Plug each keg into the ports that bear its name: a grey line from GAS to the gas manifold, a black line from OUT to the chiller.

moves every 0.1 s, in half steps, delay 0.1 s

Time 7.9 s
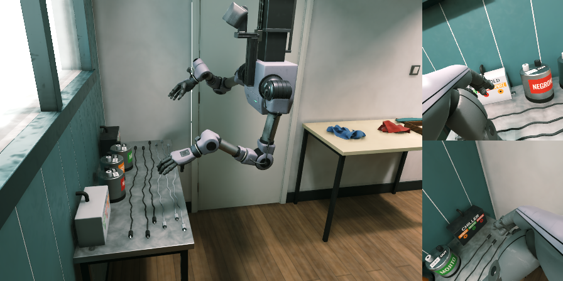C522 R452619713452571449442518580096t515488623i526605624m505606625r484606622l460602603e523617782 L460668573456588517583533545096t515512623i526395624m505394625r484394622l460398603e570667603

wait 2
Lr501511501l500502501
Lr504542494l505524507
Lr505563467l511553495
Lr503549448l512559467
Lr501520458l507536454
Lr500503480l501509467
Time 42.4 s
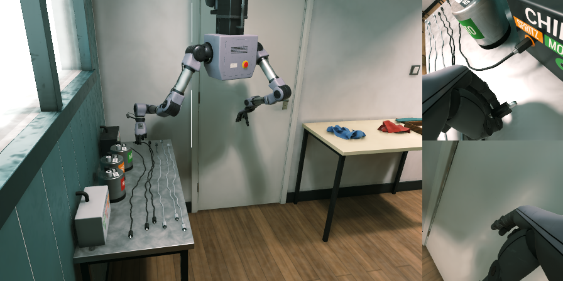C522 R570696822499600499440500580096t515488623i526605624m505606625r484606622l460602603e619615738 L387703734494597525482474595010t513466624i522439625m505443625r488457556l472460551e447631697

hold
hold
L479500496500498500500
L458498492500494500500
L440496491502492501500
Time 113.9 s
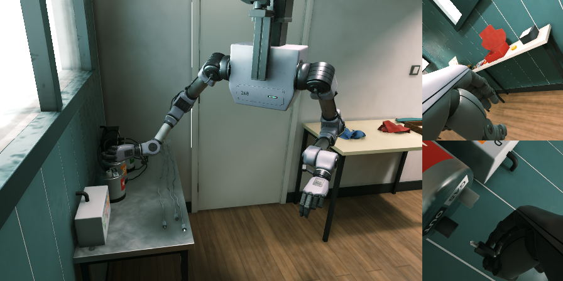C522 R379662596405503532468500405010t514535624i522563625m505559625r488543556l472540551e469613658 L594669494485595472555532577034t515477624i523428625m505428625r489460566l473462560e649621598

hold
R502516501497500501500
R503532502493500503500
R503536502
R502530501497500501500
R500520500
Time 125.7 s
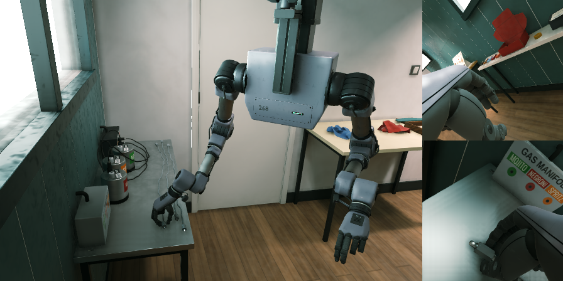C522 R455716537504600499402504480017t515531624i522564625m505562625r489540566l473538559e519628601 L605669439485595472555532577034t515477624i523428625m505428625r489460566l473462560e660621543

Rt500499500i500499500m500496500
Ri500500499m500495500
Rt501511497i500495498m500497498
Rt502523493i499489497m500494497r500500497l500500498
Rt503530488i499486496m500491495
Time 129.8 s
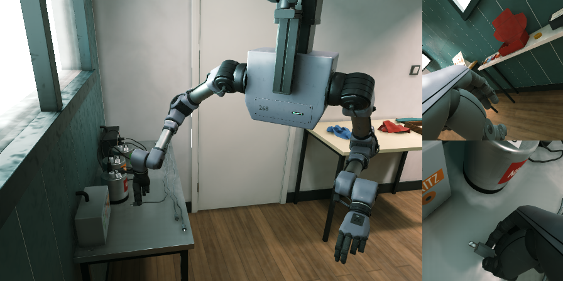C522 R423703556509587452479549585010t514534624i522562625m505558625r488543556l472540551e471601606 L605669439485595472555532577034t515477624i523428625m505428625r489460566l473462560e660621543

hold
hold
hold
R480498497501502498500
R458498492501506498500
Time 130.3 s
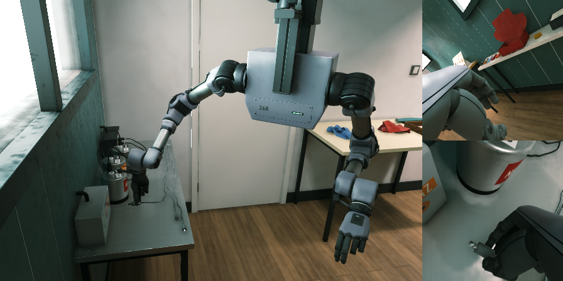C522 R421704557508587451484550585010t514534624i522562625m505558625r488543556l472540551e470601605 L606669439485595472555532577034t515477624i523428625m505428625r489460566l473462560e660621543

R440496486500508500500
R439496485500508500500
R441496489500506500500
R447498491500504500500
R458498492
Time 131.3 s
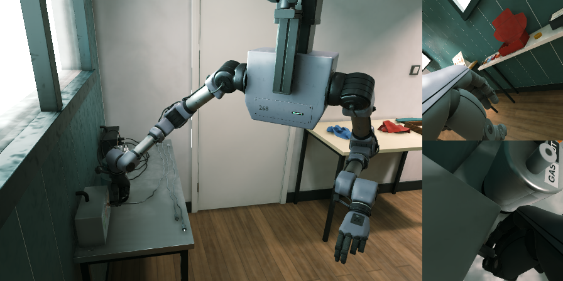C522 R400703553506587451489550586010t514534624i522562625m505558625r488543556l472540551e465610590 L605669439485595472555532577034t515477624i523428625m505428625r489460566l473462560e660621543

R487494494
hold
hold
hold
R485494493t505534484i498481493m500485492l500501500
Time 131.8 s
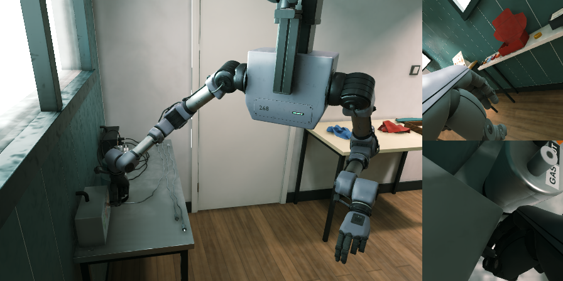C522 R399703552505587451489549586010t514535624i522562625m505558625r488543556l472540551e465611589 L606669439485595472555532577034t515477624i523428625m505428625r489460566l473462560e660621543

R479490489498500503500t506538481i498479492m500483491
R474490489t506538480
R472488488497500505500t507538480i498477491m500482491
R467484484m500481490
R463482484499498506500
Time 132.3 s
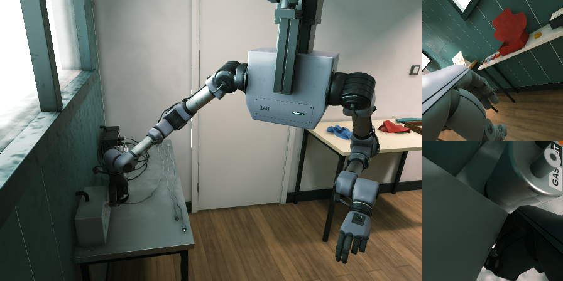C522 R398703552505587450490550586010t513536624i522563626m505559625r488543556l472541551e464611587 L606669439485595472555532577034t515477624i523428625m505428625r489460566l473462560e660621543

R461482483499498506500
R459478482497498508500
R459478482
R461478483
R473484490499498506500
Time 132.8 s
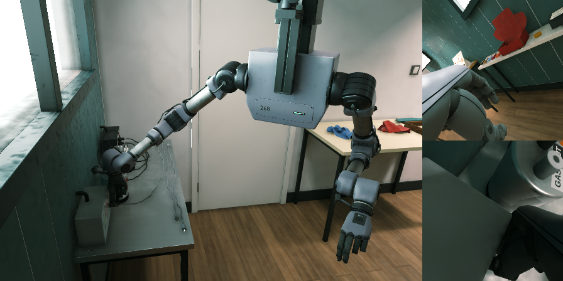C522 R397703551505587451490550586010t512537624i522563626m505560625r488543556l472541551e464612585 L607669439485595472555531577034t515477624i523428625m505428625r489460566l473462560e660621543

R486492496498498503500
R496498500499498502500
R503500502
R503502502500500500500
R503502502
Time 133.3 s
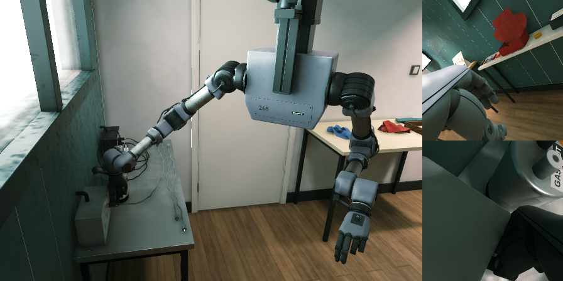C522 R397703552505587450489550586010t514536624i522563626m505559625r488543556l472541551e465611587 L605669439485595472555532577034t515477624i523428625m505428625r489460566l473462560e660621543

Rt507538479i498476490m500480489
hold
Rt506538480m500480490
Rt505527487i499484493m500487493r500499502l500499502
Rt502505497i500498498m500501498r500497506l500499504
Rt501489500i501508499m500511499r500499507l501497506
Rt501486500i501509500m500513500r500499506l501498506
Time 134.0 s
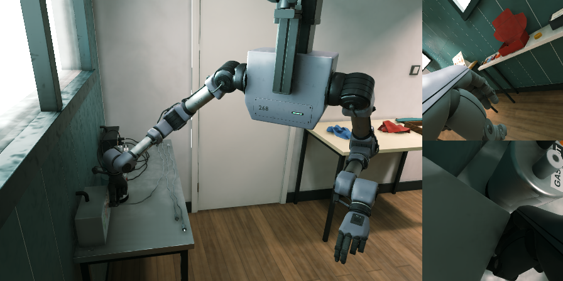C522 R397703552505587450490550586013t514534624i522564625m505561624r488541560l472539554e465612587 L605669439485595472555532577034t515477624i523428625m505428625r489460566l473462560e660621543

Rt501486501i501509500m500511501r500499505
Rt500494501i500503501m500504501l500500503
hold
Rt500501500i500499500m500499500
hold
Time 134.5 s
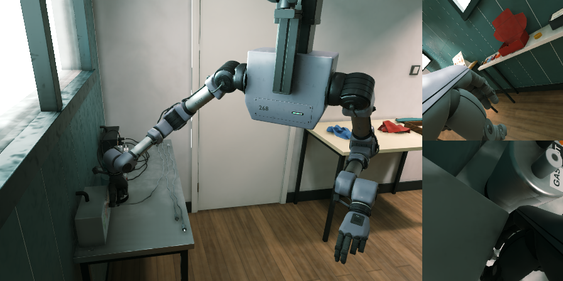C522 R398703552505587451490550586035t515521625i523572626m505572625r489540566l473538560e465611588 L605669439485595472555532577034t515477624i523428625m505428625r489460566l473462560e660621543

R499496502t500501500
R501478513
R506460525502498501500
R522448528502488504500
R546454517503478507500
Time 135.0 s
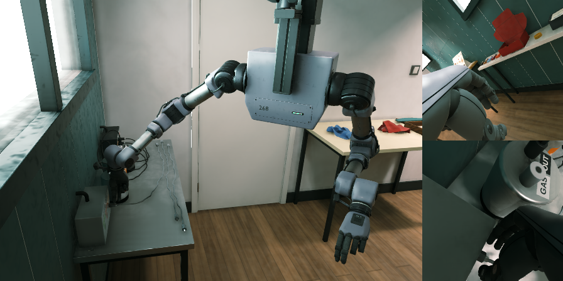C522 R399696556505587452486549586034t515522625i523572625m505572625r489540566l473538560e462601596 L605669439485595472555532577034t515477624i523428625m505428625r489460566l473462560e660621543

R567472502506470506500
R576492488506464506500
R575502478505462508500
R574502480506464509500
R574502480506464509500
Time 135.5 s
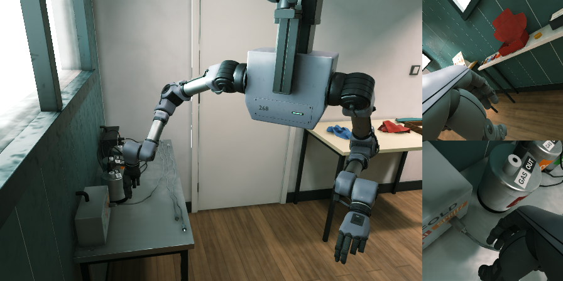C522 R418693554512591459458542580034t515522625i523572625m505572625r489540566l473538560e462589606 L605669439485595472555532577034t515477624i523428625m505428625r489460566l473462560e660621543

R574502480505462510500
R574504480505462510500
R572504479508462510500
R568506479506464509500
R566506477505464510500
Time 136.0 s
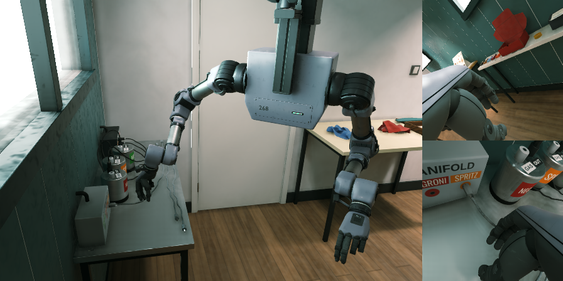C522 R436694549516594470430532564034t515522625i523572625m505572625r489540566l473538560e478601613 L605669439485595472555532577034t515477624i523428625m505428625r489460566l473462560e660621543

R568508479505462510500
R567508476506464509500
R564510476508464510500
R561512474507464511500
R560514476505462510500
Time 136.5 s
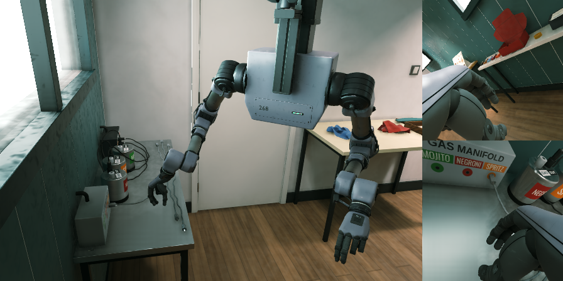C522 R453696544515597482410521539034t515522625i523572625m505572625r489540566l473538560e505617611 L605669439485595472555532577034t515477624i523428625m505428625r489460566l473462560e660621543

R558514475506462509500
R557514477506462509500
R558514475506464509500
R555516476505464510500
R556516474505464510500
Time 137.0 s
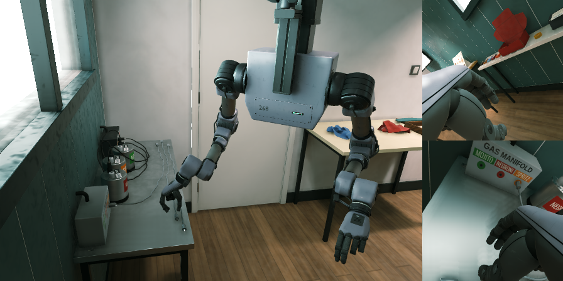C522 R468700538511599492401512508034t515522625i523572625m505572625r489540566l473538560e530624605 L605669439485595472555532577034t515477624i523428625m505428625r489460566l473462560e660621543

R553520476506464509500
R542524482506468509500
R527530486505472508500
R516534493502480504500
R507524497501488503500
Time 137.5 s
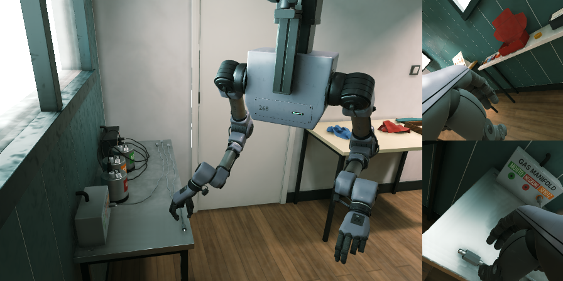C522 R477707533506600500402505482034t515522625i523572625m505572625r489540566l473538560e542625599 L605669439485595472555532577034t515477624i523428625m505428625r489460566l473462560e660621543

hold
R500502500
hold
hold
hold
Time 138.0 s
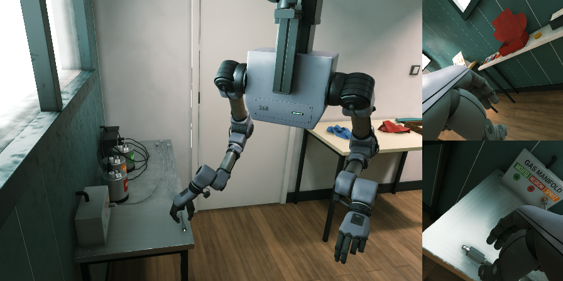C522 R477708533505600500402505480034t515522625i523572625m505572625r489540566l473538560e542625599 L605669439485595472555532577034t515477624i523428625m505428625r489460566l473462560e660621543

hold
R499500502
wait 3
R499504497t500502500i500498500m500499500
R499508494498502499500t500504500i500495500m500495500
R499514494t500510498i500495499m500496499r500500499l500500499
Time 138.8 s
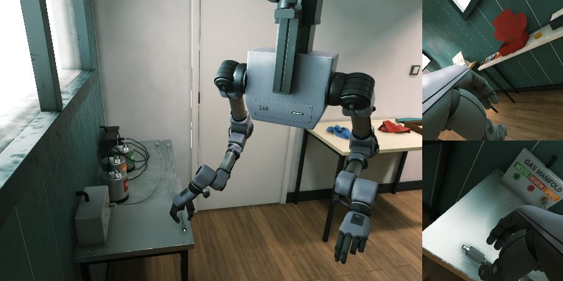C522 R477709533505600499402505480030t515524625i523570625m505570625r489540566l473538560e542626599 L605669439485595472555532577034t515477624i523428625m505428625r489460566l473462560e660621543

R499518497t500501500i500499500m500499500r500500499
R501524498t500501500i500499500m500499500
R501526498t501513496i499493498m500493498r500500499l500500499
R500524500t500499500i500499500m500499500r500500501l500500501
R500518500i500502501r500500501l500500501
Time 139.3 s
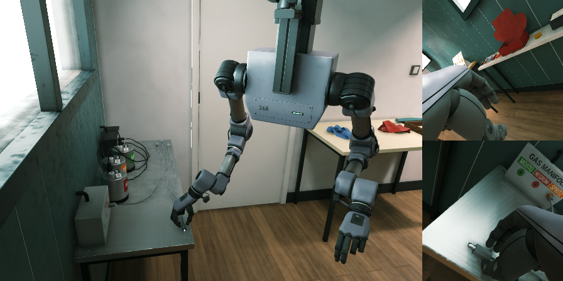C522 R477715532505600499402505481014t516534622i522564624m505564624r489540565l473538559e541628597 L605669439485595472555532577034t515477624i523428625m505428625r489460566l473462560e660621543

R500510500t499491502
hold
Rt500499500
hold
Rt500502500i500499500m500499500
Rt500504500i500496500m500496500
Rt500504500
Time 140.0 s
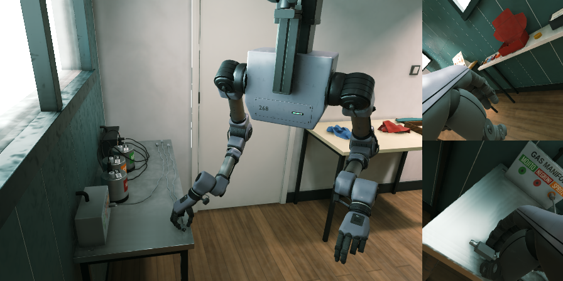C522 R477716532505600499402505481022t515528624i522565625m505565625r489540566l473538560e541628596 L605669439485595472555532577034t515477624i523428625m505428625r489460566l473462560e660621543

Rt500504500i500495500m500496500
Rt500503500i500495500m500496500
Rt500504500i500495500m500496500
Rt500499500i500500499m500496500
R502504501i500501499m500496500
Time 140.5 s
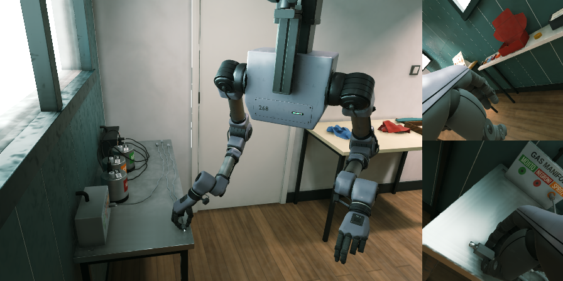C522 R477716532505600499402505481015t515530625i522561626m505559625r489540566l473538560e541628596 L605669439485595472555532577034t515477624i523428625m505428625r489460566l473462560e660621543

Rm500496501
Rm500498500
Rt501513497i500496499m500497498r500500499l500500499
Rt502524492i499491497m500493495r500500497l500500497
Rt503530488i499487496m500488494
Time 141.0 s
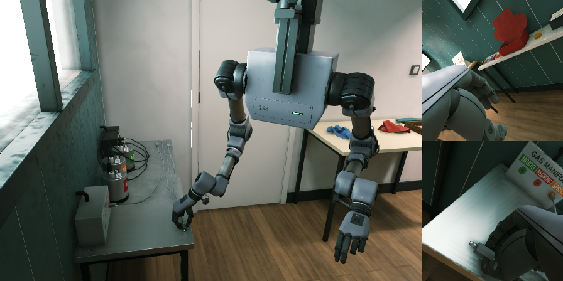C522 R477716532505600499402505481011t515533624i522561625m505557625r489540565l473538558e540628596 L605669439485595472555532577034t515477624i523428625m505428625r489460566l473462560e660621543

Ri499486495r500500497l500500497
Rm500487494r500500497l500500498
Rt504528488r500500497l500500498
Rm500486493r500500497l500500498
hold
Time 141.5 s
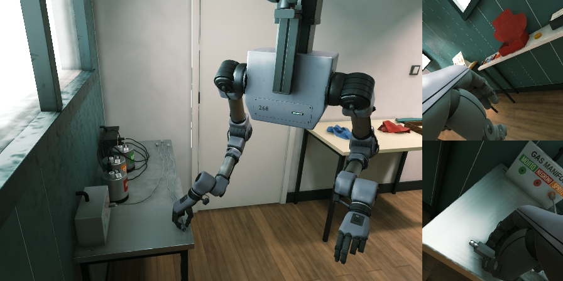C522 R477716532505600499402505481010t515534624i522561625m505557625r489540560l473538554e540628596 L605669439485595472555532577034t515477624i523428625m505428625r489460566l473462560e660621543

Ri499485495r500501497l500501498
hold
hold
R502478501499504497500r500501499l500501498
R499454502499510497500
R487440501499518497500
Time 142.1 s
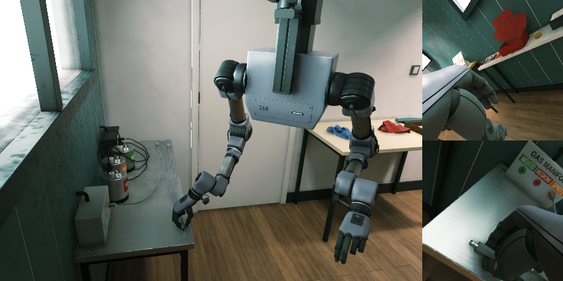C522 R477713533506600498402506483010t515534624i522561625m505557625r488541557l472539552e541627598 L605669439485595472555532577034t515477624i523428625m505428625r489460566l473462560e660621543

R473442502498528496500r500501499l500501500
R460458503498534496500
R455480505498536496500
R452492505498538496500
R452494505498538496500
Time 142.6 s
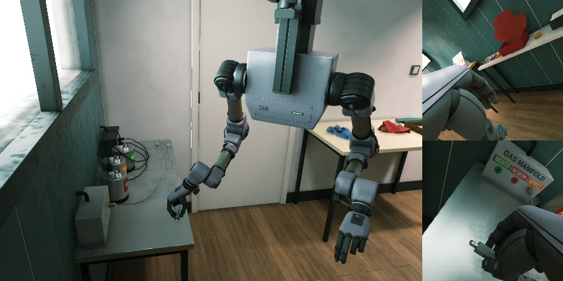C522 R469703533509599494401509509010t515534624i522561625m505557625r488543556l472540551e533628598 L605669439485595472555532577034t515477624i523428625m505428625r489460566l473462560e660621543

R452494505498538496500
R454494506499538494500
R454496506499538494500
R454498506498536496500
R454500506498536496500
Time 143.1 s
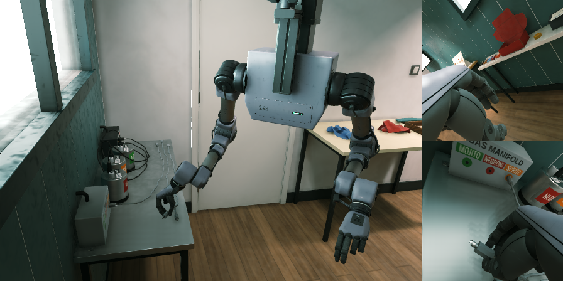C522 R457702535510599488410514542010t515534624i522561625m505557625r488543556l472540551e518631596 L605669439485595472555532577034t515477624i523428625m505428625r489460566l473462560e660621543

R454500506498538496500
R456500506499538494500
R456500506499538494500
R456502506499536494500
R456502506498538496500
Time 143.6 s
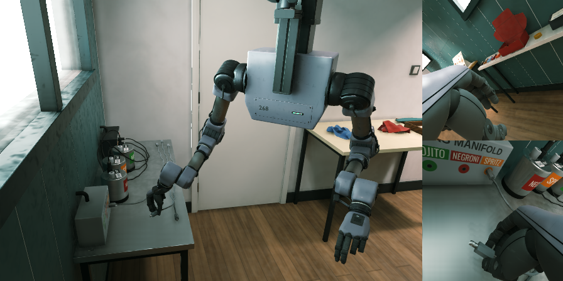C522 R445702536509598483430519569010t515534624i522561625m505557625r488543556l472540551e503631592 L605669439485595472555532577034t515477624i523428625m505428625r489460566l473462560e660621543

R456502506498538496500
R456502506496538495500
R456504506496536495500
R456504506499536494500
R462504504499534494500
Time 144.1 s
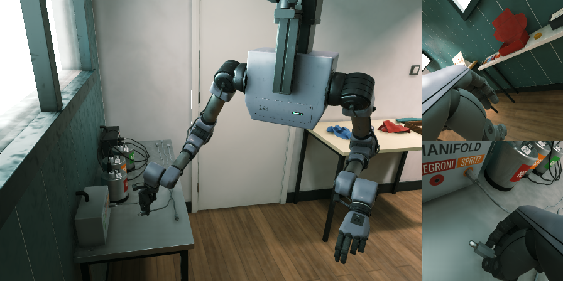C522 R434703538506597477457523587010t515534624i522561625m505557625r488543556l472540551e491629588 L605669439485595472555532577034t515477624i523428625m505428625r489460566l473462560e660621543

R463504503498534496500
R468504506498528496500
R476504504499520497500
R487502501498512499500
R496500500
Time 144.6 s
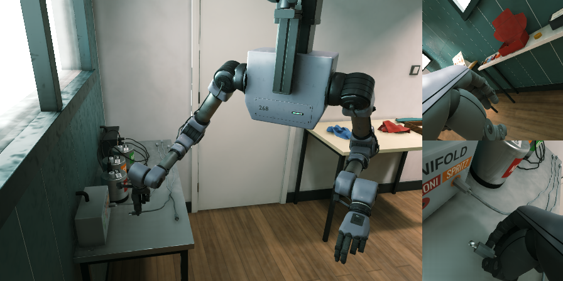C522 R426704539504597475480526595010t515534624i522561625m505557625r488543556l472540551e483627584 L605669439485595472555532577034t515477624i523428625m505428625r489460566l473462560e660621543

hold
hold
R480500495
R459500491500502500500
R442496487
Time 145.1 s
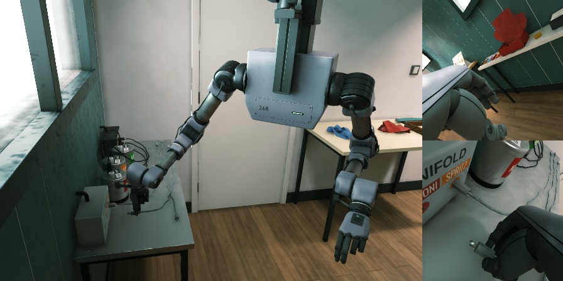C522 R423704538504596474481526595010t515534624i522561625m505557625r488543556l472540551e481627581 L606669439485595472555532577034t515477624i523428625m505428625r489460566l473462560e660621543

R439496485502502501500
R440498486
R446498488
R458498492
R468498494
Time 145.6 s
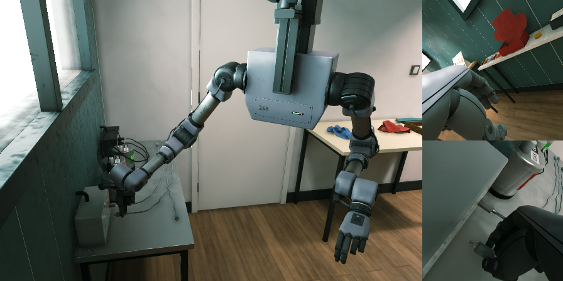C522 R408703535503597474482526595010t515534624i522561625m505557625r488543556l472540551e474627570 L605669439485595472555532577034t515477624i523428625m505428625r489460566l473462560e660621543

R477500495
R484500495499502502500
R486498496
R486496496499500502500
R487494494
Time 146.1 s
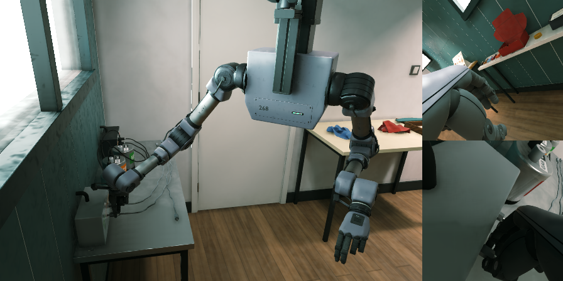C522 R404703534503597474483526595010t515534624i522561625m505557625r488543556l472540551e472626566 L606669439485595472555532577034t515477624i523428625m505428625r489460566l473462560e660621543

hold
hold
hold
R485492493498500503500t505536483i498481493m500482491
R478490491t505537481i498480492m500481490
R476490490500500504500t505537481
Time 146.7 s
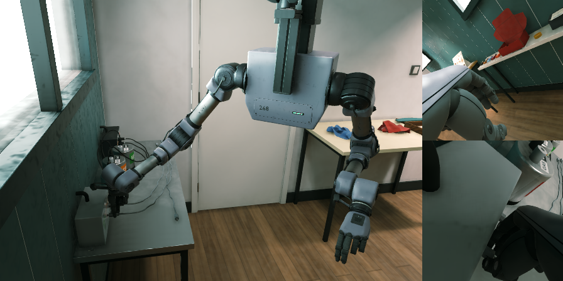C522 R402703533502596474483526595010t514535624i522562626m505557625r488543556l472540551e472626565 L606669439485595472555532577034t515477624i523428625m505428625r489460566l473462560e660621543

R472488488t506537481i498478491m500479489
R469486485497498505500
R463482484496498507500
R461480483
R461480480497498508500t507538481i498477491m500478488
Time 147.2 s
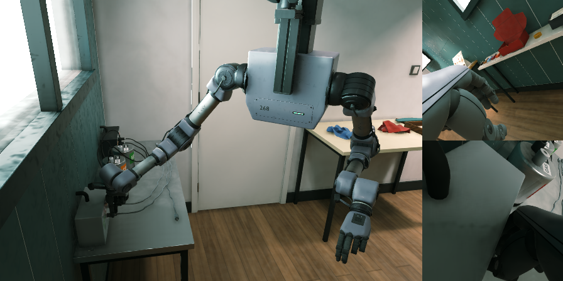C522 R401703533502596473483527595010t513535623i522562626m505558626r488543556l472540551e471626563 L607669439485595472555532577034t515477624i523428625m505428625r489460566l473462560e660621543

R459478482
R462480481
R474486489497498505500
R487492494498498503500
R496498500499498502500
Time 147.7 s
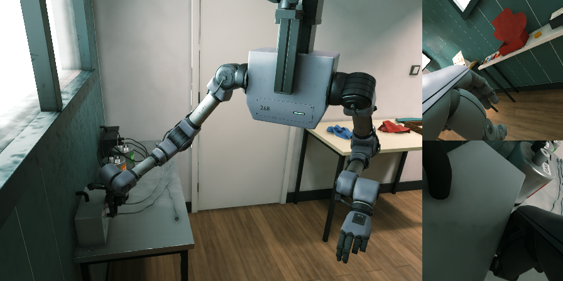C522 R401703533502596474484526595010t513536624i522562626m505558626r488543556l472540551e471626563 L607669439485595472555532577034t515477624i523428625m505428625r489460566l473462560e660621543

R503502502500498500500
R503502502
hold
hold
Rm500478488
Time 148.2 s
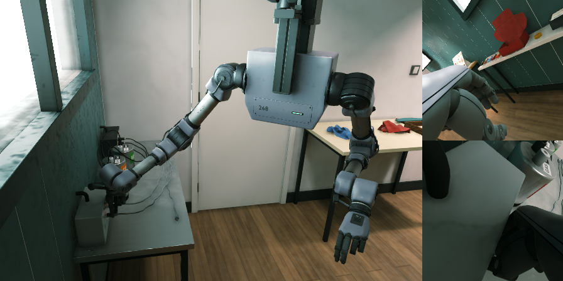C522 R401703533502596474483526595010t514535624i522562626m505557626r488543556l472540551e471626564 L605669439485595472555532577034t515477624i523428625m505428625r489460566l473462560e660621543

Rt504528487i499484494m500486492r500499502l500499501
Rt502506497i500498498m500502497r500498506l500499504
Rt501490500i501508499m500513499r500499507l501497506
Rt501487501i501510500m500514500r500500507l500498507
Rt500486501i501509500m500512501r500499505
Rt500494500i500504500m500504500
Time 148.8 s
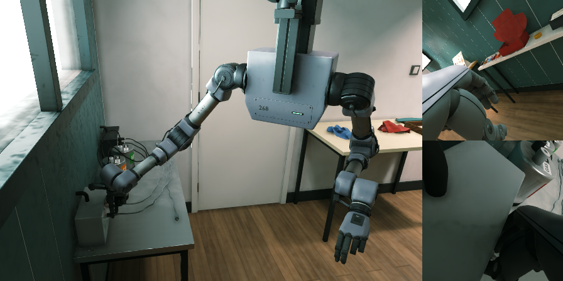C522 R402703534503596474483526595030t515525624i523570625m505570625r489541564l473537558e472626565 L605669439485595472555532577034t515477624i523428625m505428625r489460566l473462560e660621543

Rt500499500i500501500
Ri500499500m500499500
Rt500501500
R500496500
R503478507
R508458514
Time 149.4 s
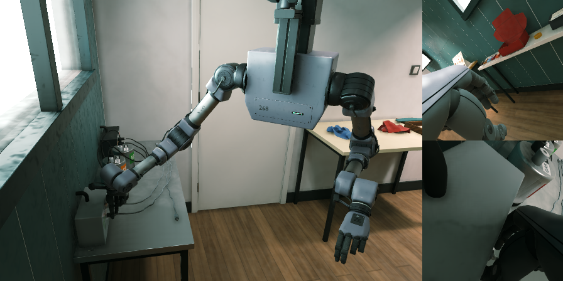C522 R402702534503596474483526595034t515522624i523572625m505572625r489540566l473537560e471626566 L605669439485595472555532577034t515477624i523428625m505428625r489460566l473462560e660621543

R524446522502490501500
R540448523503480502500
R556468521503472502500
R560490516502466501500
R564502514501462503500
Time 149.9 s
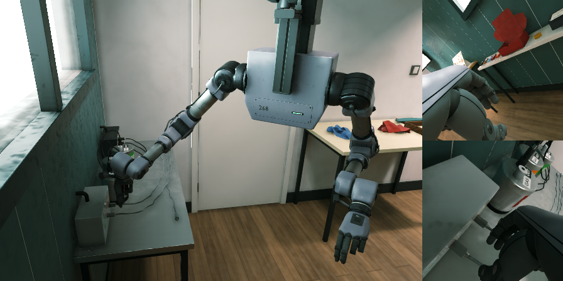C522 R412692539505597477465524591034t515522624i523572625m505571625r489540566l473537560e473619587 L605669439485595472555532577034t515477624i523428625m505428625r489460566l473462560e660621543

R563504513502462504500
R564504511502464504500
R561504512502464504500
R563504513502462504500
R563506513502462504500
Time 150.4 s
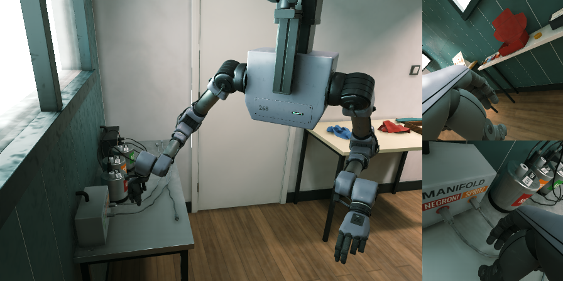C522 R429693543508598481436520574034t515522624i523572625m505571625r489540566l473537560e483618600 L605669439485595472555532577034t515477624i523428625m505428625r489460566l473462560e660621543

R558506513502464504500
R556508512502464504500
R555508511504464505500
R553508509504464505500
R550510510502464504500
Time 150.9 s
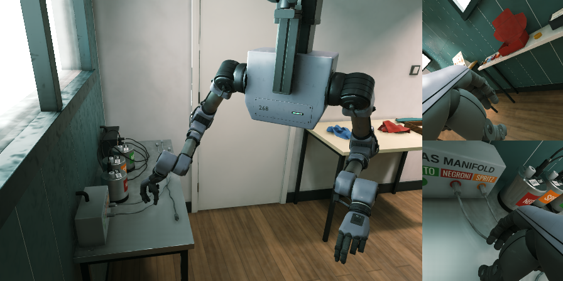C522 R443694546509599488415514550034t515522624i523572625m505571625r489540566l473537560e498618608 L605669439485595472555532577034t515477624i523428625m505428625r489460566l473462560e660621543

R549512512502462504500
R547514511502462504500
R547516511502464504500
R546516510502464504500
R546516510501464506500
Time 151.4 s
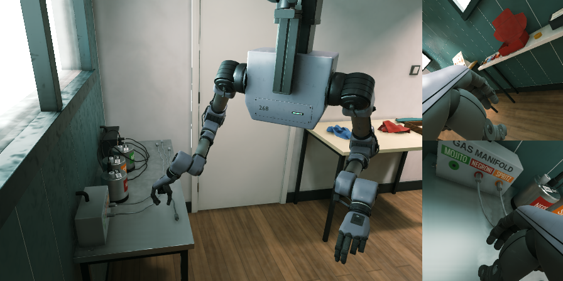C522 R455698549509599493403510520034t515522624i523572625m505571625r489540566l473537560e512616614 L605669439485595472555532577034t515477624i523428625m505428625r489460566l473462560e660621543

R544516509501464506500
R541516509502464504500
R537520509502464504500
R534524507502468504500
R523532505501474503500
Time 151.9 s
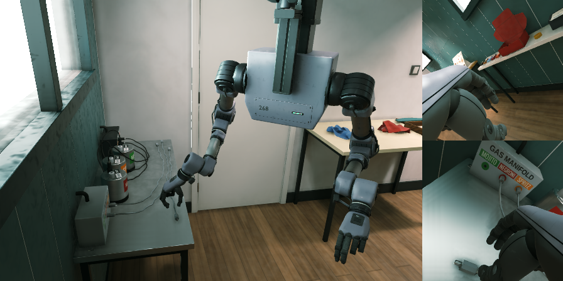C522 R466703551506600498401506488034t515522624i523572625m505571625r489540566l473537560e524614616 L605669439485595472555532577034t515477624i523428625m505428625r489460566l473462560e660621543

R512536503502480501500
R504524500500488500500
R501508498
hold
R499500502
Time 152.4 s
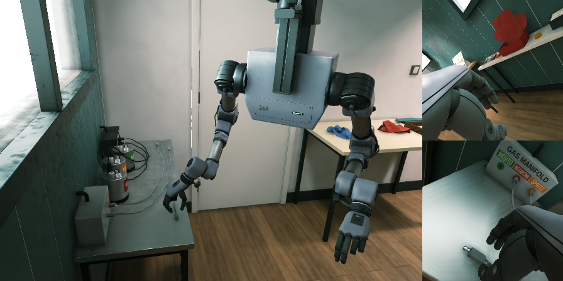C522 R467708551506600499402505479034t515522624i523572625m505571625r489540566l473537560e525615615 L605669439485595472555532577034t515477624i523428625m505428625r489460566l473462560e660621543

R499502502t500501500i500499500m500499500
R497510501t500504500i500496500m500496500
R497520498499500502500t500509498i500496499m500496499r500500499l500500499
R497530498t499500500i500499500m500499500r500501500l500501500
R498532499t500499500r500500501l500501500
R500528500t501513497i499494499m500494498r500500499l500500499
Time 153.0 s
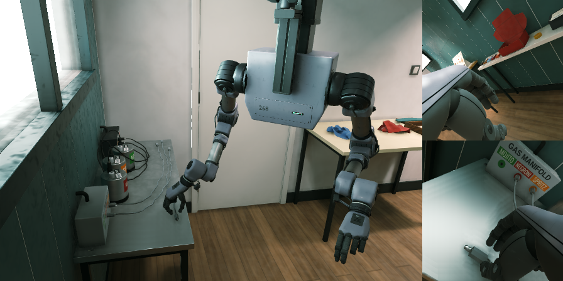C522 R467712551505600499402505479027t515526624i522568625m505568625r489540566l473538559e526618613 L605669439485595472555532577034t515477624i523428625m505428625r489460566l473462560e660621543

R500520500t500499500i500500501m500499500r500499500l500499500
R500512500t500504500i500498500m500498500r500500499
R500504500t499494502i500502501m500502502r500500501l500500501
Rt500497501m500501501
hold
